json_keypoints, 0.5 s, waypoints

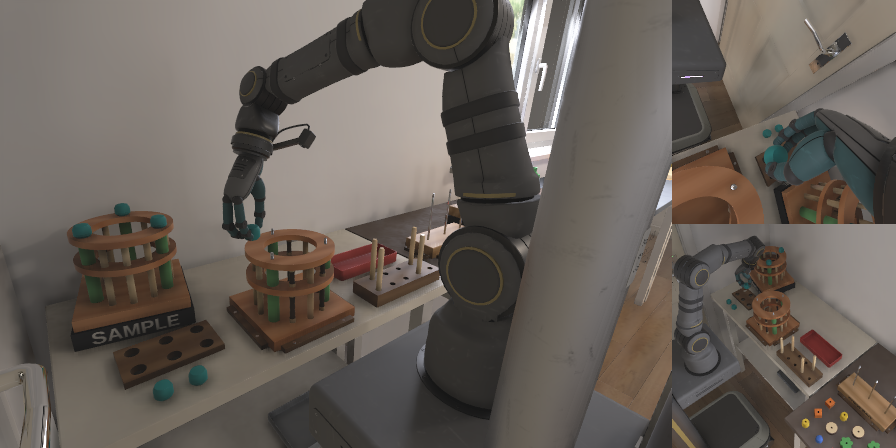R 396 144 226, 9 -20 -98, -39 89 -22, 21, tips 12 21 104, 20 55 105, 5 56 105. Base. Camera -122 392 442, 73 -60 -34, -62 -78 3
{"arm": {"points": [385.2, 167.9, 343.5, 404.4, 125.2, 231.0, 388.2, 162.2, 221.8], "thumb": [12.1, 21.5, 104.1], "index": [20.3, 55.1, 105.4], "middle": [4.9, 55.9, 104.8]}, "base": [0.0, 0.0, 0.000]}

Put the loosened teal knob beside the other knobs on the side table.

{"arm": {"points": [392.1, 216.5, 316.5, 366.5, 187.7, 202.1, 383.8, 207.1, 196.4], "thumb": [14.1, 26.5, 103.1], "index": [19.8, 53.4, 104.8], "middle": [4.9, 52.3, 103.6]}, "base": [-0.1, 0.0, 0.000]}
